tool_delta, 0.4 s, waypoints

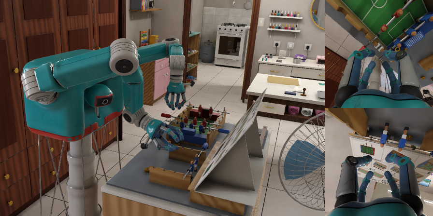R 72 533 1126, 78 35 -51, 62 -47 62, 44, tips 0 -29 123, 28 0 123, 0 29 123, -29 0 123. L 81 520 1510, 1 100 2, 93 0 -37, 27, tips 0 20 123, 20 0 123, 0 -20 123, -20 0 123. Base. Camera 675, 1 33 94, 100 -4 0

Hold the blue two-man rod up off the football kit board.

R513501513496491483499t500500500i500500500m500500500r500500500 L500500500500500500499t500499500i499500500m500500501r500500501 B500500500
